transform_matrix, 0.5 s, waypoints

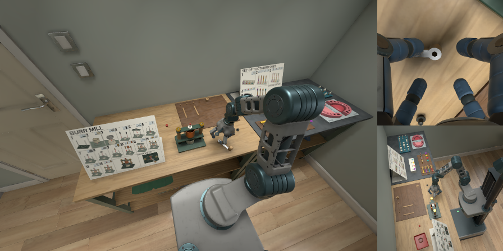R 418 -181 886, 9 6 -99, 97 -25 7, 62, tips 0 -41 157, 41 0 157, 0 41 157, -40 0 157. Base. Head -15 50. Camera 14 143 1562, 62 -17 -76, -26 -97 0
matrix: 0.247 0.965 0.088 0.418 0.966 -0.252 0.056 -0.181 0.076 0.071 -0.995 0.886; gripper: 0.062; thumb: 0.000 -0.041 0.157; index: 0.041 0.000 0.157; middle: 0.000 0.041 0.157; ring: -0.040 0.000 0.157
base: 0.000 0.000 0.000
head: -0.264 0.871

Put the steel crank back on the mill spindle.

matrix: 0.238 0.967 0.087 0.417 0.968 -0.244 0.057 -0.181 0.076 0.071 -0.995 0.843; gripper: 0.031; thumb: 0.000 -0.026 0.156; index: 0.024 0.000 0.155; middle: 0.000 0.025 0.155; ring: -0.025 0.000 0.155
